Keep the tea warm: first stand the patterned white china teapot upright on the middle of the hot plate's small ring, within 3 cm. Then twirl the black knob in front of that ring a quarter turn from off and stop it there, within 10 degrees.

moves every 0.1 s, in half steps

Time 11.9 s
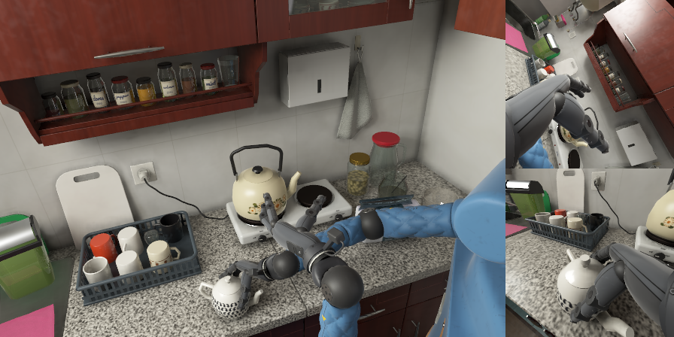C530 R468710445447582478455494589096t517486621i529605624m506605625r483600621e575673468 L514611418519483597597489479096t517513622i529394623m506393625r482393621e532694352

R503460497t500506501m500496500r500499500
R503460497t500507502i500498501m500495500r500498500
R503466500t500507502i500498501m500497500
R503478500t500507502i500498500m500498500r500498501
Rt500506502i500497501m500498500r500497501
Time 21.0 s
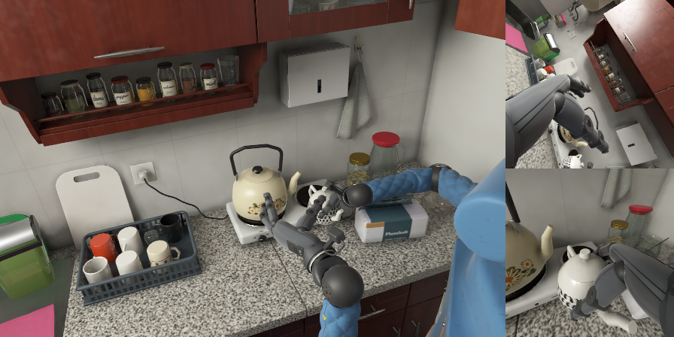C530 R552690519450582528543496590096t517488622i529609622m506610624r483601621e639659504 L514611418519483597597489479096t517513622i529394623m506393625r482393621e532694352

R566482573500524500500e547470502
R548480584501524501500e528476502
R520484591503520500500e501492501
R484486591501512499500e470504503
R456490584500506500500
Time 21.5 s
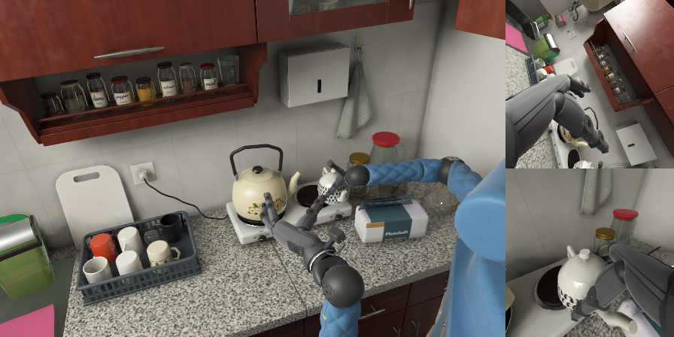C530 R561687541456582537559495581096t516488622i529609622m506610624r483601621e644655505 L514611418519483597597489479096t517513622i529394623m506393625r482393621e532694352

R440492575t502554499i497459505m500470500r501491501
R441494562t503560498i497458505
R451500545503500500500
R467506527
R482510511
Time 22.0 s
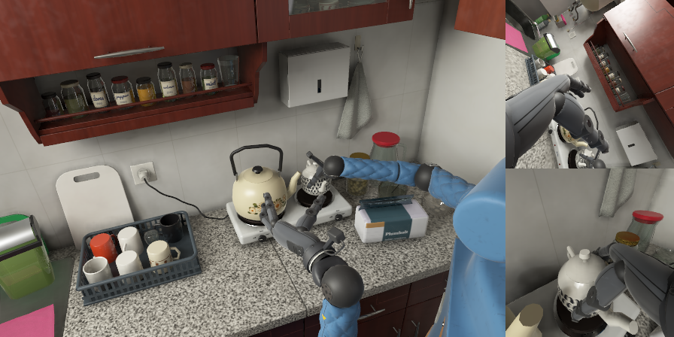C530 R547689560457582537560496580096t515487622i529608622m506609624r483601621e628659504 L514611418519483597597489479096t517513622i529394623m506393625r482393621e532694352

R493512502
R498516496
R501512496
R501502496
hold
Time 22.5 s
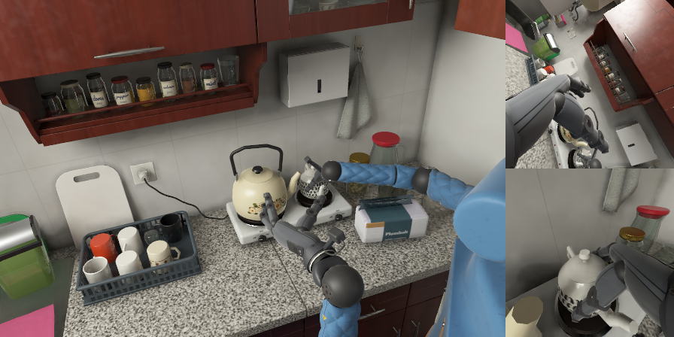C530 R546694561457582537560495580096t515487621i529608622m506609624r483601621e627661503 L514611418519483597597489479096t517513622i529394623m506393625r482393621e532694352

hold
hold
hold
hold
R503490494
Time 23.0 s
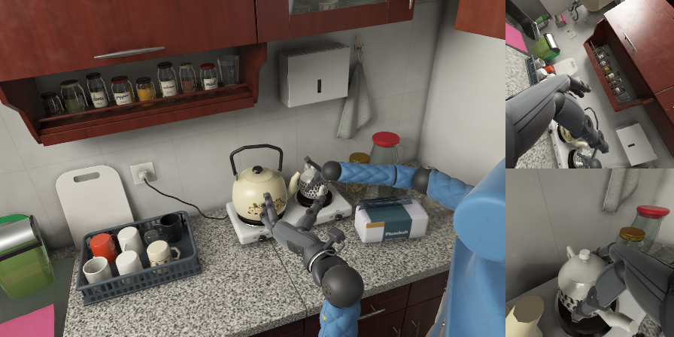C530 R546694561457582538560495580096t515487621i529608622m506609624r483601621e627661503 L514611418519483597597489479096t517513622i529394623m506393625r482393621e532694352

hold
R501490496
R501492496
hold
R501496496t504546503i498470506m500479502r500493501
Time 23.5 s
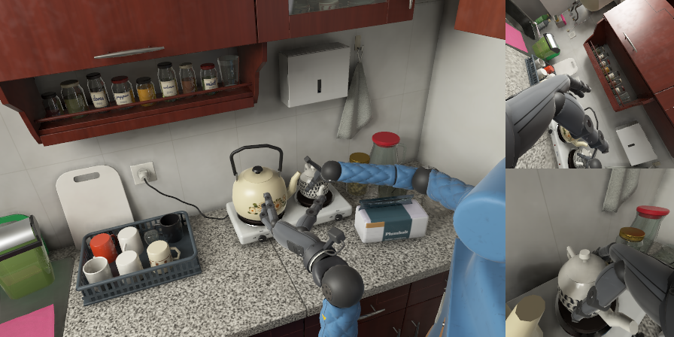C530 R546694561457582538560495580096t515487621i529608622m506609624r483601621e627661503 L514611418519483597597489479096t517513622i529394623m506393625r482393621e532694352

Rt501515503i499490503m500492501r500498500
Rt500499500i500500499m500501500r500501500
Ri500501499m500502499r500502500
Rt500499500i500501499m500502499r500502500
Rt500499500i500503499m500503498r500502500
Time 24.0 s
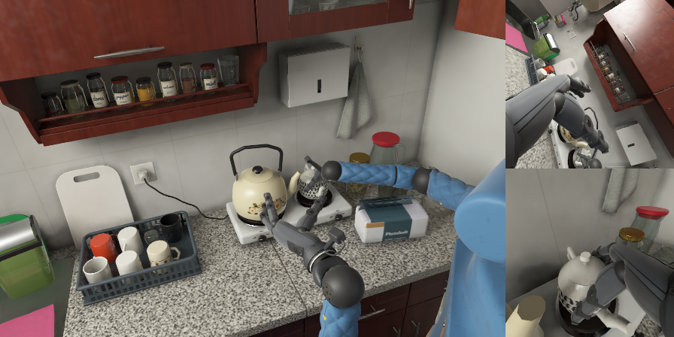C530 R546693561456582538560495580096t515485621i529610621m506611623r482603621e627661503 L514611418519482597597489479096t517513622i529394623m506393625r482393621e532694352

Rt501496498i501506497m500505496r499507499
Rt502487493i501511493m500509493r499513494
Ri501511492m500509493r499512494
Rt501493496i501506495m500505496r499509494
R504494496t500495497i500504496m500504497r499508495
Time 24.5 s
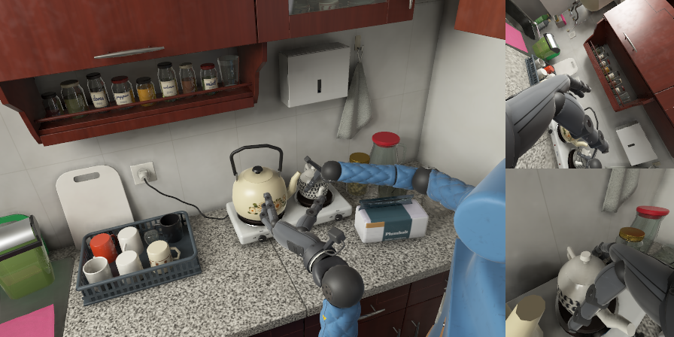C530 R546693561457582538560495580096t517476617i531622613m506622615r481617615e627661503 L514611418519483597597489479096t517513622i529394623m506393625r482393621e532694352

R508478491t500493494i501505497m500505497r499508494
R516460485i500503498m500504497
R520448481
R522442476t500499498e519476506
R523440475e519474506
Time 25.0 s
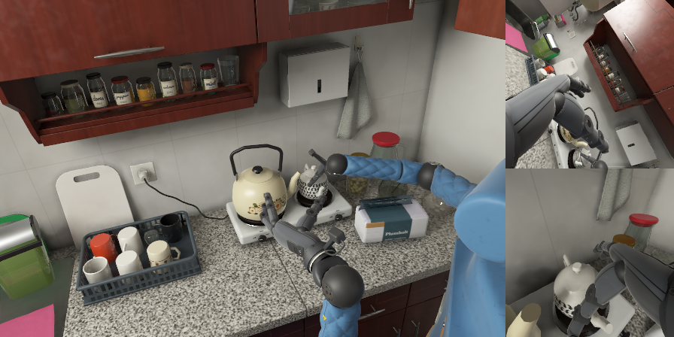C530 R549685558457582538560495580096t517468611i531625610m506626612r480625609e631657505 L514611418519482597597489479096t517513622i529394623m506393625r482393621e532694352

R526444472
R526450459
R531454445
R534464431
R533472425
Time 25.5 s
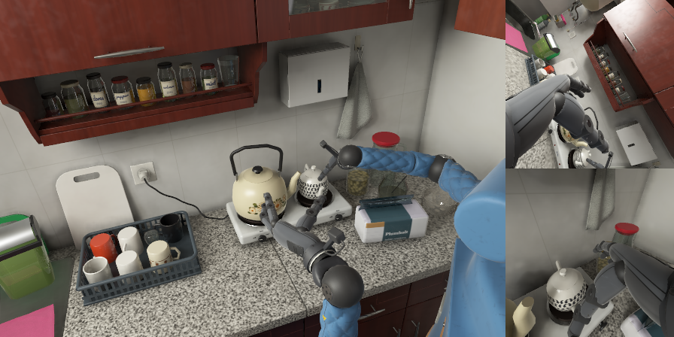C530 R557672547457582538560495580096t517468609i531625610m506626612r480625609e639653505 L514611418519483597597489479096t517513622i529394623m506393625r482393621e532694352

R528478436
R521484454
R510490474
hold
R501498496
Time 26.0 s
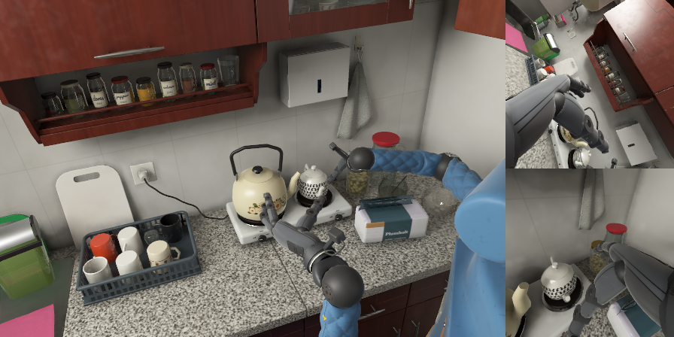C530 R562668535457582538560495580096t517468609i531625610m506626612r480625609e642651505 L514611418519483597597489479096t517513622i529394623m506393625r482393621e532694352

hold
hold
hold
hold
R500498497
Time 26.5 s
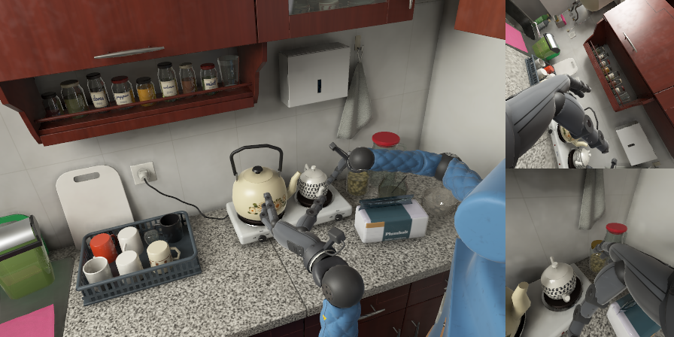C530 R562668535457582538560495580096t517468609i531625610m506626612r480625609e642651505 L514611418519483597597489479096t517513622i529394623m506393625r482393621e532694352

hold
hold
hold
Ri500499501m500499500
Rt500504504i499495505m500485504r501492504
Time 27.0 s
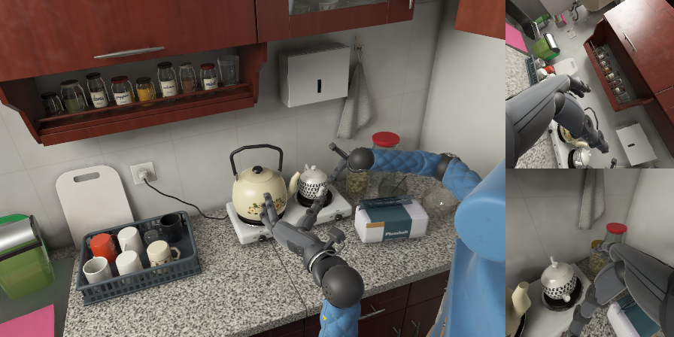C530 R562668535457582538560495580096t517468609i531625610m506626612r480625609e642652505 L514611418519483597597489479096t517513622i529394623m506393625r482393621e532694352

Rt500510508i499488510m500444498r504460507
Rt500516510i498483511m500429478r507424484
Rt500514508i498485508m500442463r506429460
Rt500510505r503460454
R501496496m500492486
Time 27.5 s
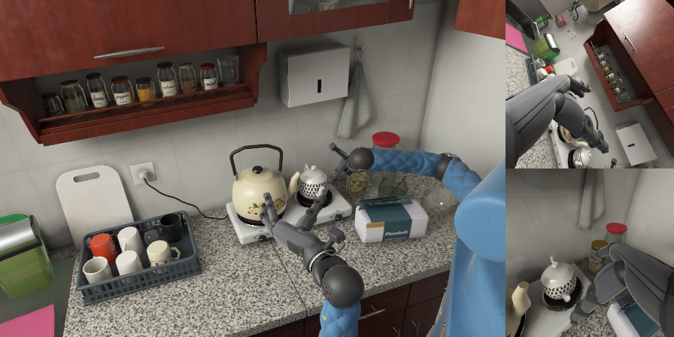C530 R562668535457582538560495580075t517486621i529607623m506547583r487542578e642652505 L514611418519483597597489479096t517513622i529394623m506393625r482393621e532694352

Rm500498493
Rm500498495r500500496
hold
R497496497501498501500
R493496499503496500500
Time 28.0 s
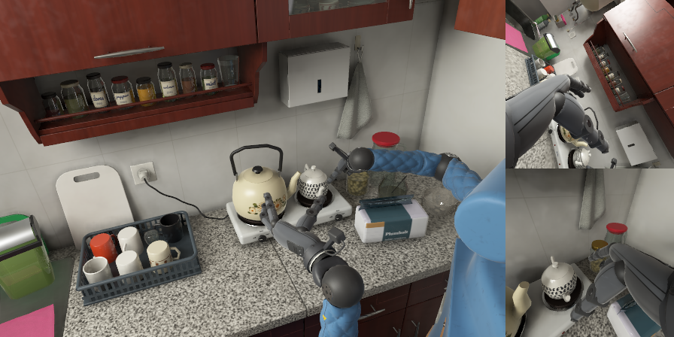C530 R562668535457582538560495580071t517487622i529606623m506544575r487540567e641652505 L514611418519483597597489479096t517513622i529394623m506393625r482393621e532694352

R490496499504494498500
R484496499506492500500
R477494501508488500500e496496502
R475494501511486499500
R469492501514484499500
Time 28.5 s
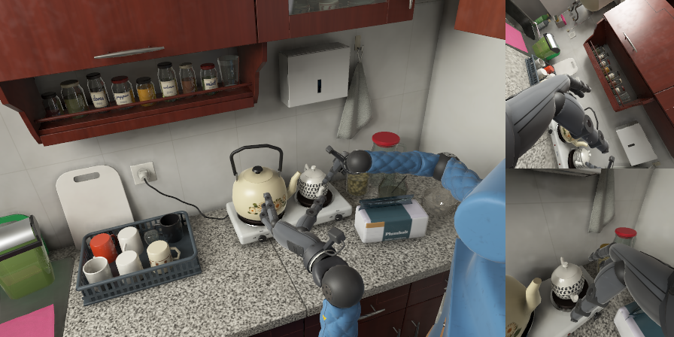C530 R556668536453580539552489585071t517487622i529606623m506543575r487540566e640651506 L514611418519483597597489479096t517513622i529394623m506393625r482393621e532694352

R463492499515480498500
R459490498518478498500
R455488496520474496500
R450488495524472495500
R447486492527470495500e486498501
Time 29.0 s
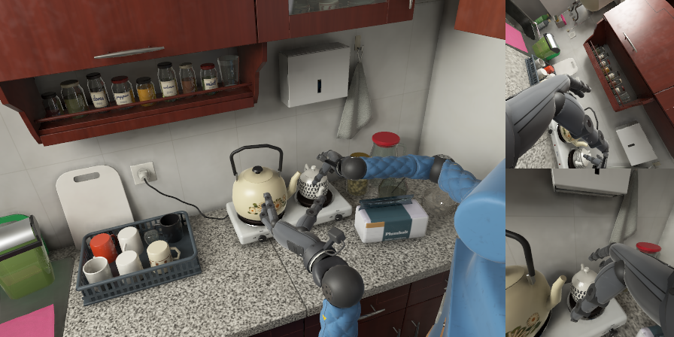C530 R545666536448575541534474590071t517487622i529606623m506543575r487540566e637653505 L514611418519483597597489479096t517513622i529394623m506393625r482393621e532694352

R446486488529468492500
R444484484532466489500
R441484479536464487500
R441484476538462486500
R442484471540462483500
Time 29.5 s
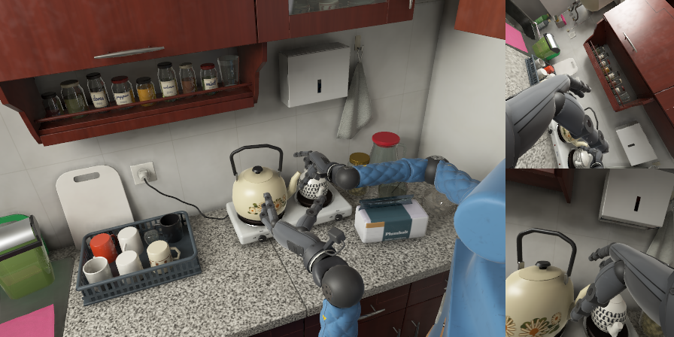C530 R527662532442567545496442581071t517487622i529606623m506543575r487540566e633654505 L514611418519483597597489479096t517513622i529394623m506393625r482393621e532694352

R445486469544462481500
R449488467549462479500
R455490467551462476500
R460494469554462473500
R466498472555464472500
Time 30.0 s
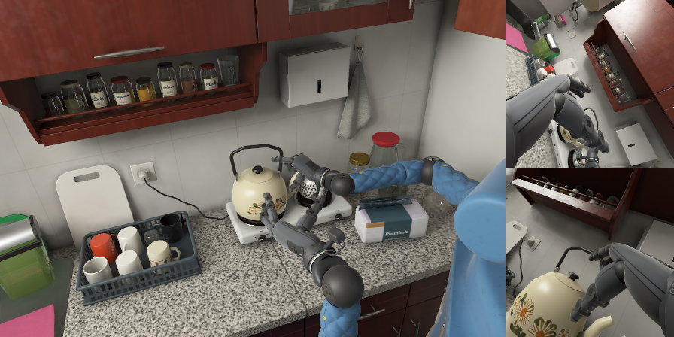C530 R513660525438558553457418539071t517487622i529606623m506543575r487540566e631654505 L514611418519483597597489479096t517513622i529394623m506393625r482393621e532694352

R474500479557466471500
R482502484560466470500
R491504492562468470500
R499506499562470470500e516498501
R504506501564470472500
